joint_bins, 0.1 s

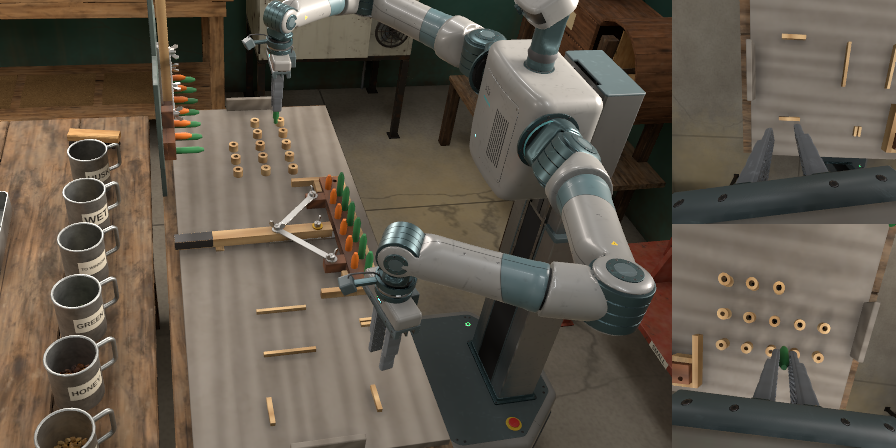R joints 89 64 -84 105 -90 95 -140, 569 -422 144, 1 -1 -100, 0 -100 1, 15. L joints 116 75 -112 105 -83 91 -141, 517 513 180, 0 -1 -100, 19 -98 1, 34. Torso joints 743. Base. Camera 861 1321 1204, -21 -74 -64, -97 21 8

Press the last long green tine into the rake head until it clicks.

128 125 128 140 129 128 143 1 128 128 128 128 128 128 128 68 128 128 128 128
